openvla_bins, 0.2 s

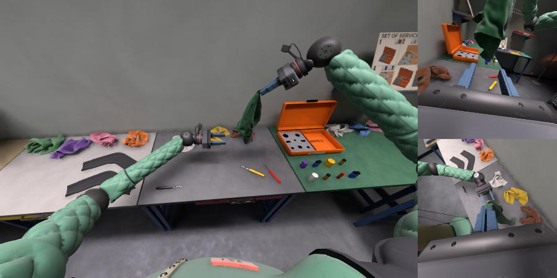R 225 -197 576, -69 39 62, 24 -68 69, 2. L 84 0 800, 100 0 -1, -1 70 -72, 51. Base. Head -5 44. Camera 1581, 0 -71 -70

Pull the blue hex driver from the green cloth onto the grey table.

128 128 128 128 128 128 9 128 128 128 128 128 128 117 128 128 128 128 128
